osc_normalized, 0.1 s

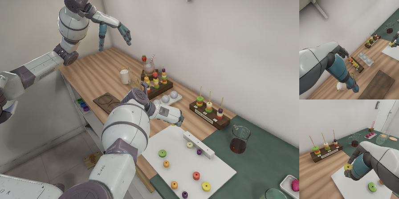R 840 -78 112, 31 35 -88, 75 -66 -1, 12, tips 22 33 153, 23 78 154, 9 54 85. L 689 273 398, 0 0 -100, -100 0 0, 119, tips 22 14 152, 30 -130 154, 6 -130 154. Base. Camera 584 -700 756, 19 78 -60, 94 -32 -11

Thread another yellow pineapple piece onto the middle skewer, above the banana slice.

[0.119, 0.040, 0.055, -0.012, -0.003, -0.094, 1.00, 0.000, 0.000, 0.000, 0.003, -0.008, 0.000, 0.000, -0.001, -0.016, 0.000, 0.000, 0.000, 0.000, 0.000, 0.000, -1.00, 0.000, 0.000, 0.000, 0.000, 0.000, 0.000, 0.000, 0.000, 0.000, 0.000, 0.000, 0.000]
